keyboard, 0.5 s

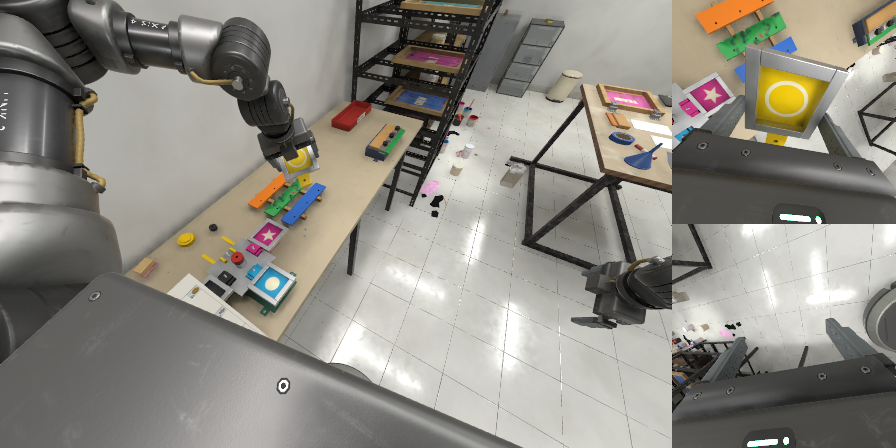R 590 524 193, 24 94 24, -48 33 -81, 110. L -107 373 520, 12 89 43, 94 -25 25, 99. Base. Head 20 52. Camera 728, 0 78 62, 100 0 0

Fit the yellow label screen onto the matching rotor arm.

L> a67 s6 k1 q10 l1 x10
